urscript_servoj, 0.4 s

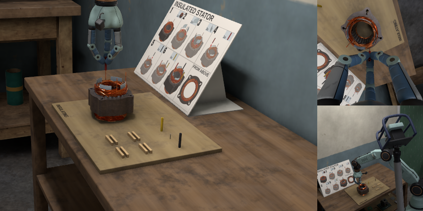R joints -41 35 76 -7 62 -89, 436 380 964, 0 0 -100, -68 73 0, 1, tips 0 -10 146, 7 4 146, -8 4 146. Torso joints 252. Base. Camera 269 -906 1349, 23 90 -37, 97 -22 5
servoj([-0.7099, 0.6188, 1.3284, -0.1197, 1.0791, -1.5583])
rq_move(253)
set_thumb([0.000, -0.010, 0.146])
set_index([0.007, 0.004, 0.146])
set_middle([-0.008, 0.004, 0.146])
set_torso([0.252])
set_base([0.000, 0.000, 0.0000])

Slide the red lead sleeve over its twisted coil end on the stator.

servoj([-0.7082, 0.6284, 1.3373, -0.1207, 1.0596, -1.5574])
rq_move(255)
set_thumb([0.000, -0.003, 0.142])
set_index([0.000, 0.000, 0.142])
set_middle([-0.001, -0.001, 0.142])
